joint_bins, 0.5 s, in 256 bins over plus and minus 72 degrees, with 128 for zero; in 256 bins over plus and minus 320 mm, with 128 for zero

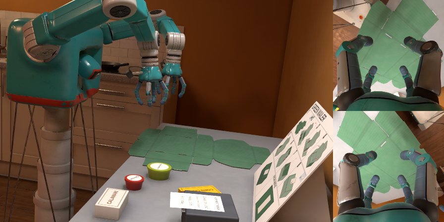R joints 113 50 -102 119 99 -64 0, 392 -125 181, 13 -1 -99, 5 100 0, 60, tips 0 -37 123, 37 0 123, 0 37 123, -37 0 123. L joints 105 44 -95 100 107 -74 -30, 438 108 181, -1 1 -100, 21 98 1, 76, tips 0 45 123, 45 0 123, 0 -45 123, -44 0 123. Torso joints 435. Base. Camera 548 -1447 433, -7 98 -21, 99 9 9

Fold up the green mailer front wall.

122 80 115 143 60 111 215 116 128 128 128 129 128 128 128 129 128 127 128 128 112 99 130 85 118 128 64 155 128 128 128 128 128 128 128 128 128 128 128 128 128 128 128 128
